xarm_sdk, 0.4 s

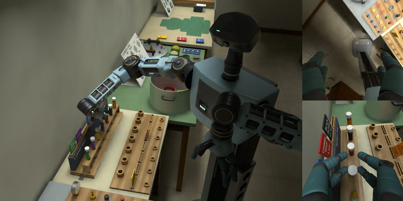R 335 -565 199, -53 -42 -73, -62 79 0, 20, tips 19 -18 131, 19 18 131, -19 18 131, -19 -18 132. L 350 216 526, 0 0 -100, 0 -100 0, 112, tips 19 66 131, 19 -66 131, -19 -66 131, -19 66 131. Base. Camera 853 563 1189, -49 -64 -59, -81 59 2
right.set_servo_cartesian([334.8, -564.9, 198.8, -179.8, -42.7, -142.0])
right.set_gripper_position(150)
right.move_thumb(18.7, -17.8, 130.9)
right.move_index(18.6, 18.2, 130.8)
right.move_middle(-18.6, 18.3, 131.4)
right.move_ring(-18.6, -18.1, 131.5)
left.set_servo_cartesian([349.5, 216.0, 526.0, -180.0, 0.1, 0.1])
left.set_gripper_position(850)
left.move_thumb(18.6, 66.1, 131.0)
left.move_index(18.6, -66.1, 131.0)
left.move_middle(-18.6, -66.1, 131.0)
left.move_ring(-18.6, 66.1, 131.0)
base.move(0.0, 0.0, 0.0)

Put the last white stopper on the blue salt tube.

right.set_servo_cartesian([335.6, -564.8, 193.7, -179.7, -42.7, -142.0])
right.move_index(18.6, 17.3, 130.4)
right.move_middle(-18.6, 15.4, 130.1)
right.move_ring(-18.6, -15.4, 130.0)
left.set_servo_cartesian([350.0, 216.0, 525.8, -180.0, 0.1, 0.1])
base.move(-0.1, -0.1, 0.0)
